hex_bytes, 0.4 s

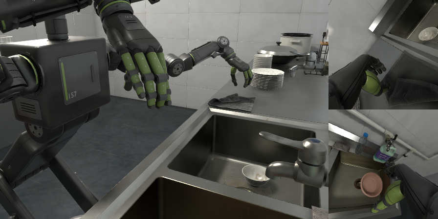R -37 139 460, 0 100 0, 61 0 -79, 96, tips 15 -12 123, 21 106 124, 4 106 125, -13 107 122, -28 104 102. L 381 349 1274, 15 99 5, -74 7 67, 36, tips 15 -21 124, 21 -72 126, 4 -72 125, -13 -73 121, -28 -75 109. Camera 1248, 0 35 94, 100 1 0

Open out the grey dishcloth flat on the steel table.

80080080080080080000080080080080080080080080080080080080080080080082181E86480181F80FA09800800800800800800800800800800800800800800800
